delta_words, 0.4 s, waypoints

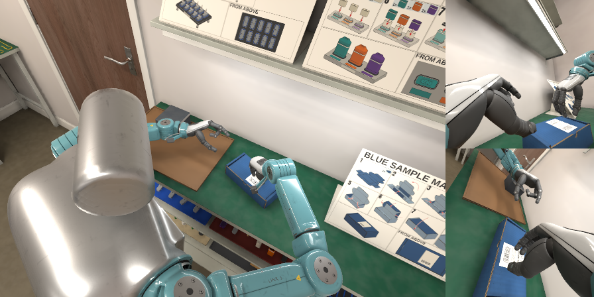R 156 810 573, 10 99 8, -37 -4 93, 29, tips 15 25 124, 21 69 126, 4 69 125. L 16 771 716, 78 42 -46, -61 66 -44, 41, tips 15 -8 125, 15 -85 126, 6 -43 74. Base. Camera 1741, 3 75 66, 100 -3 0

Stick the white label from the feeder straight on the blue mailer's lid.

R right 43 up 33 near 65 tipaway 1 cw 15 tipleft 7 open 23t500488500i500511500m500511500 L right 0 close 1t500500500i499500500m500500499 B500500500
